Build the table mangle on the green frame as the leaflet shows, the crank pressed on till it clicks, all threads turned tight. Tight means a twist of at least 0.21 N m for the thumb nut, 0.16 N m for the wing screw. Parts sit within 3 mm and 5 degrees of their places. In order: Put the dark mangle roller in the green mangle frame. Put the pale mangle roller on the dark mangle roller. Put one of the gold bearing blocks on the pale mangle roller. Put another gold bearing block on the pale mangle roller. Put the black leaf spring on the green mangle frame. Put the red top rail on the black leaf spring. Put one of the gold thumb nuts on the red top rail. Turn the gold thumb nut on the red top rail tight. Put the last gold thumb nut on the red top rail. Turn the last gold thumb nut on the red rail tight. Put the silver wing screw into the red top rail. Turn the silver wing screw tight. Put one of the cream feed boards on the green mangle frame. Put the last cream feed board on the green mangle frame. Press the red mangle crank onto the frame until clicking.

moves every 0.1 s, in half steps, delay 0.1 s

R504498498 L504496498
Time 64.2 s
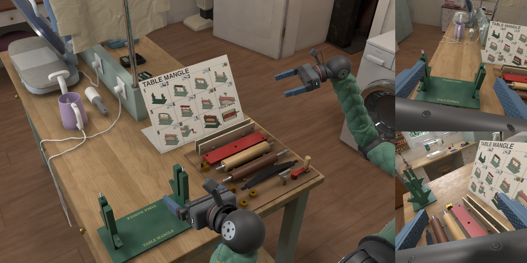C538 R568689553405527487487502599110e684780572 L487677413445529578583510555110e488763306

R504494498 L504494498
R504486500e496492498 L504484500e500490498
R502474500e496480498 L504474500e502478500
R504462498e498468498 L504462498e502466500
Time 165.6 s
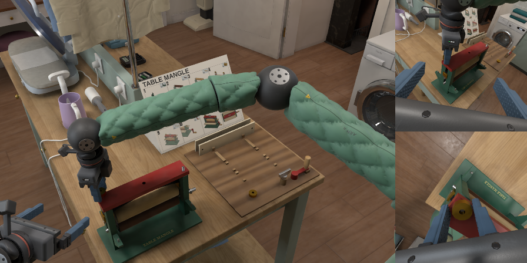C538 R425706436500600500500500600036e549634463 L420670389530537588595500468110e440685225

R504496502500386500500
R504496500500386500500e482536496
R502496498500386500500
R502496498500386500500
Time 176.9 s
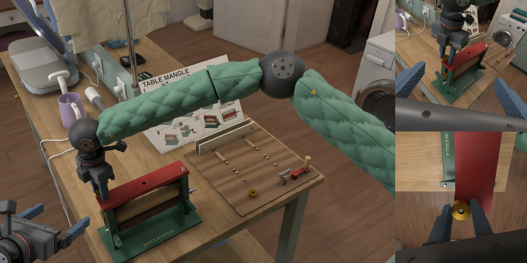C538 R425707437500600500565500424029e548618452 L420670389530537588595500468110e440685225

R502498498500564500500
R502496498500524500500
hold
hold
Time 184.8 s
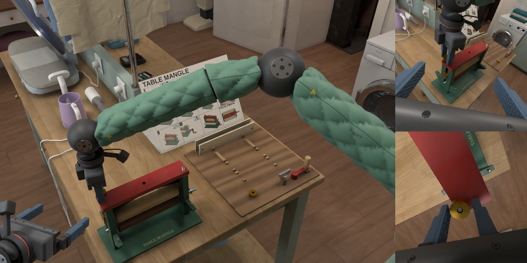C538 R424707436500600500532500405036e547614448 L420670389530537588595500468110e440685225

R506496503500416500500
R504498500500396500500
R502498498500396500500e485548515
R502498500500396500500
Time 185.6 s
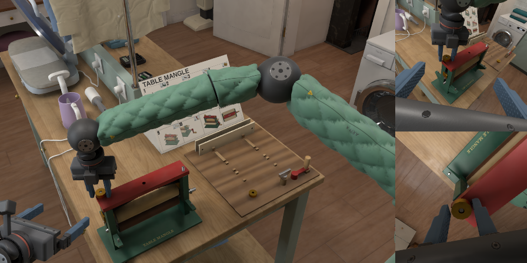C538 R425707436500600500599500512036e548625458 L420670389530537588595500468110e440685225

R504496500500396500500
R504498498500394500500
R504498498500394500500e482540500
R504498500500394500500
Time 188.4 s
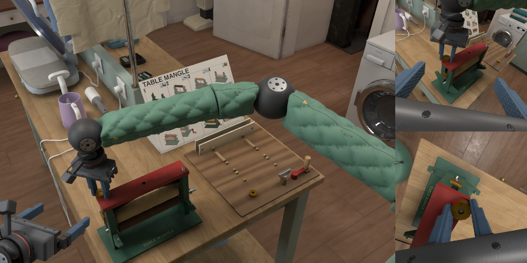C538 R425707437500600500408500539028e549645468 L420670389530537588595500468110e440685225

R504496500502606500500
R504496498502606500500e482488476
R504496498500604500500
R504496498500606500500
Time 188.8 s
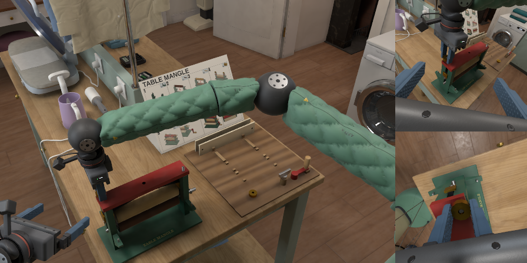C538 R425707437500600500461500592027e549640466 L420670389530537588595500468110e440685225

R504496498500606500500
R504496498500608500500e482486474
R504496498500604500500
R504496498502604500500
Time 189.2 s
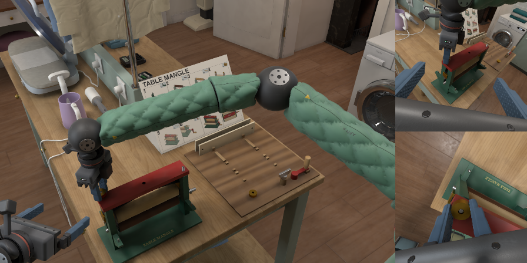C538 R425707437500600500536500593027e549635464 L420670389530537588595500468110e440685225

R504496498502606500500
R504496498500606500500
R504496498500606500500
R504496498500604500500
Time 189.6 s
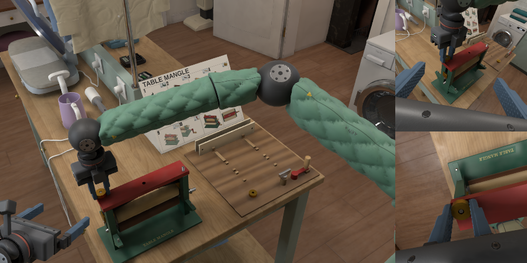C538 R425707437500600500591500542027e549630461 L420670389530537588595500468110e440685225

R504496498500604500500e479486468
R502496498500606500500
R502496498500606500500
R502496498500608500500
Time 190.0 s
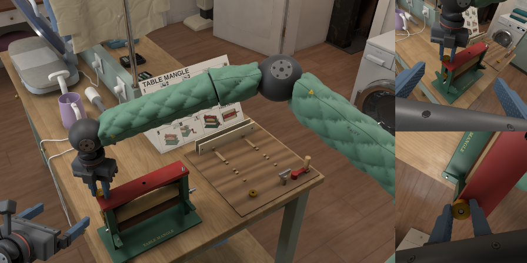C538 R425707437500600500595500469027e548623457 L420670389530537588595500468110e440685225

R502496498500598500500
R502496498500560500500
hold
hold
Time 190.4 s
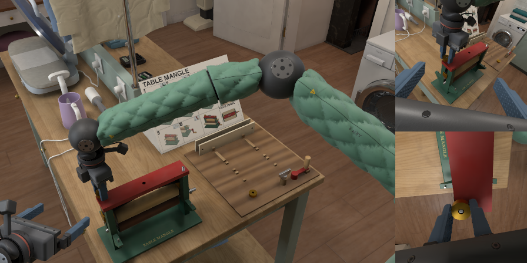C538 R425707437500600500564500423027e548618452 L420670389530537588595500468110e440685225

R502496498500504500500
R502496498500530500500
R502496498500552500500
R502496498500542500500
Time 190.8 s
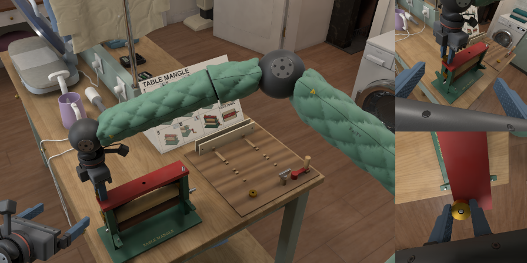C538 R425707437500600500552500415027e548617451 L420670389530537588595500468110e440685225

R502496498500518500500
hold
hold
R502496498500500500510
R502496498500500500509
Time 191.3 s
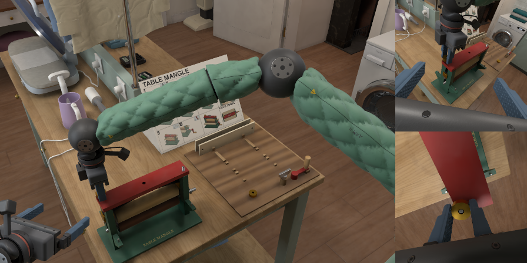C538 R425707437500600500541500409027e547616450 L420670389530537588595500468110e440685225

hold
hold
R504496500500494500500
R504496500500456500500
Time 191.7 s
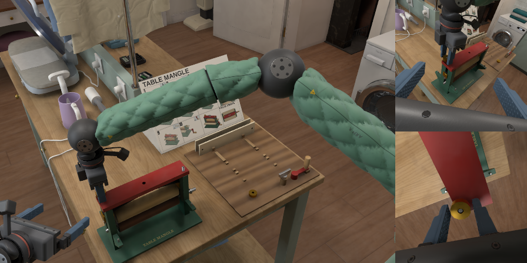C538 R424707436500600500541500409036e547616450 L420670389530537588595500468110e440685225

R506496501500416500500
R506498501500396500500
R504498500500392502500e486548517
R502498500500394500500
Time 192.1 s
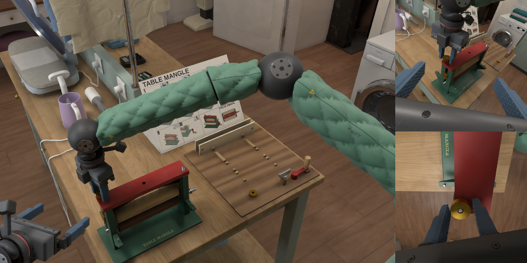C538 R425707436500600500580500440036e548620454 L420670389530537588595500468110e440685225

R504496498500392500500
R504496498500392500500
R504498500500392500500
R504498500500392500500
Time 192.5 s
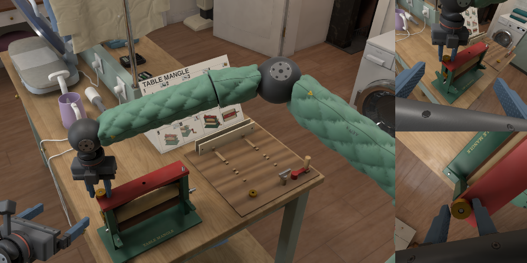C538 R425707436500600500599500513036e549626459 L420670389530537588595500468110e440685225

R504496498500392500500
R504496498500392502500
R504498498500390502500e484540502
R504498500500390500500
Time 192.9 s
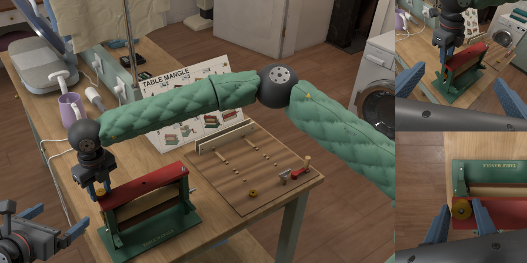C538 R425707436500600500561500579036e549633463 L420670389530537588595500468110e440685225

R502496500500392500500
R502496500500394500500
R504498500500392500500
R504498498500390500500
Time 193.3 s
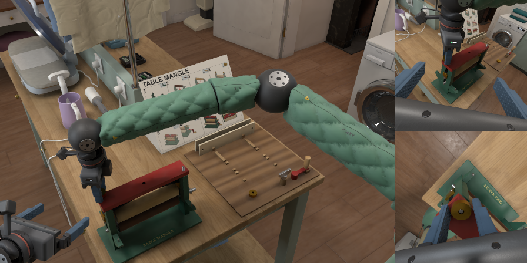C538 R425707437500600500488500599036e549638465 L420670389530537588595500468110e440685225

R504496498500392500500e484532494
R504496498500390500500
R504496498500392500500
R504498498500394500500
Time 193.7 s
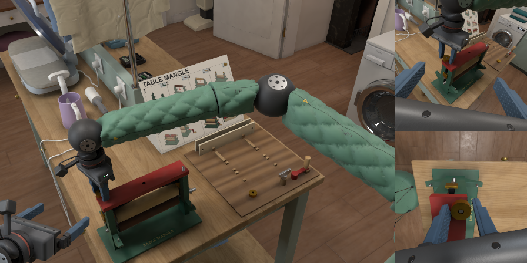C538 R425707437500600500420500561036e549643467 L420670389530537588595500468110e440685225

R502498500500392500500
R502496500500392500500
R504496498500390500500e485526490
R504496498500390500500
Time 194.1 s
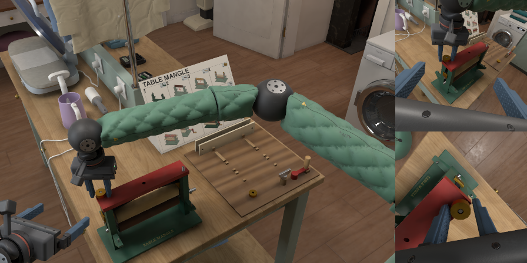C538 R424707437500600500401500488036e548648469 L420670389530537588595500468110e440685225

R504496498500390500500
R504498500500390500500
R504496500500398500500
R504498500500434500500
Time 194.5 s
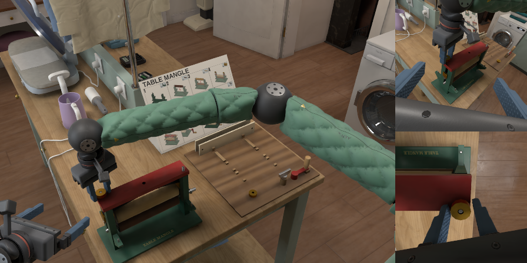C538 R425707436500600500438500421036e548651469 L420670389530537588595500468110e440685225

R504496498500474500500
R504496498
R504496498500500500464
hold
